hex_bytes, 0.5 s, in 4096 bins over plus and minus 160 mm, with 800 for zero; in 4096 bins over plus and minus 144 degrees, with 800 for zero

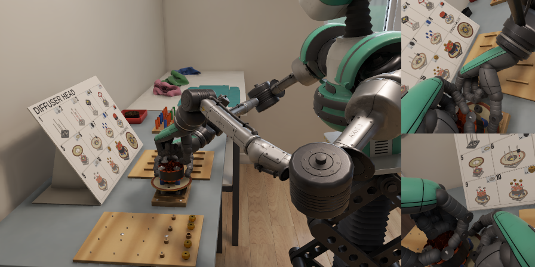R -87 418 845, -9 50 -86, -100 -2 9, 46, tips 18 5 125, 15 89 125, 6 44 74, -10 40 66, -21 39 59. L -70 386 836, 1 100 0, 70 0 -71, 5, tips 17 -33 106, 18 -60 108, 7 -45 64, -10 -42 58, -22 -41 52. Base. Camera 1296, -1 34 94, 100 2 0

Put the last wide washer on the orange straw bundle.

800800800800800800876800800800800800800800800800800800800800800800800800800800800800EDD7F78418197F47A681F800800800800800800800800800800800800
